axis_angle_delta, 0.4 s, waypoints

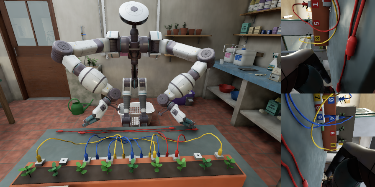R 686 -317 84, 9 -82 -57, 99 1 15, 3, tips 21 41 153, 24 75 155, 8 55 93. L 682 372 43, 10 85 -53, -99 2 -15, 3, tips 22 -41 154, 24 -74 155, 9 -54 93. Base. Camera 1457 -15 602, -92 5 -39, 5 100 0

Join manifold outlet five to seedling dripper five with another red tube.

right position: -0.6 -0.9 -4.3; rotation: -1.00 0.09 0.00 2.9; gripper: 0.3; thumb: 0.0 0.1 0.0; index: 0.0 -0.1 0.0; middle: 0.0 0.0 0.0
left position: -0.1 0.0 0.0; rotation: -0.82 0.21 -0.54 0.1; gripper: 0.4; thumb: 0.0 0.1 0.0; index: 0.0 0.0 0.0; middle: 0.0 0.0 0.0
base: 0.0 0.0 0.0
